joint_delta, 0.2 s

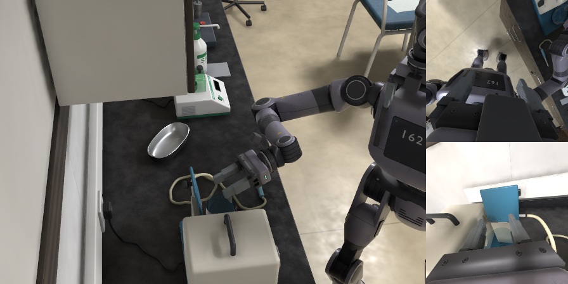R joints 39 58 -35 121 1 -82 -110, 543 -401 1072, 85 -45 -26, -48 -88 -4, 50. L joints 159 -7 -107 57 -19 109 -114, 275 -46 1331, 0 0 -100, 0 -100 0, 94. Torso joints 378. Camera 1410 218 2161, -60 -45 -66, -60 80 0

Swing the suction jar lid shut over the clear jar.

R610445523436644381418496
